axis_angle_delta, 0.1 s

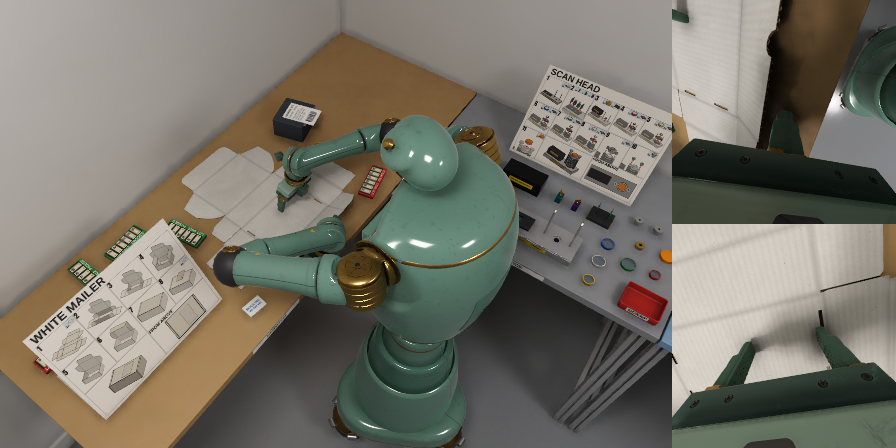R 529 -43 877, 21 0 -98, 1 -100 0, 86. L 337 92 881, 38 -1 -92, -92 0 -38, 0. Base. Camera -291 766 2301, 37 -46 -81, -78 -62 0

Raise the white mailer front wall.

right position: 0.0 -0.1 -0.8; rotation: -0.05 1.00 0.00 0.4
left position: 1.7 0.0 0.4; rotation: 0.21 -0.98 0.00 1.1
base: 0.0 0.0 0.0
